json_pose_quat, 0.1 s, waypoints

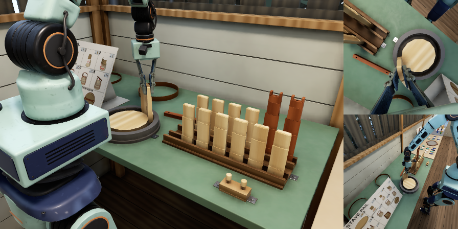R 468 107 154, 0 -1 -100, -78 62 -1, 14. Base. Camera -274 -572 545, 71 54 -45, 60 -80 -1
{"arm": {"position": [0.468, 0.107, 0.154], "rotation": [0.001, 0.435, -0.900, 0.004], "gripper": 0.014}, "base": [0.000, 0.000, 0.000]}

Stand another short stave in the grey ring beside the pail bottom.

{"arm": {"position": [0.468, 0.107, 0.152], "rotation": [0.004, 0.434, -0.901, -0.003], "gripper": 0.042}}
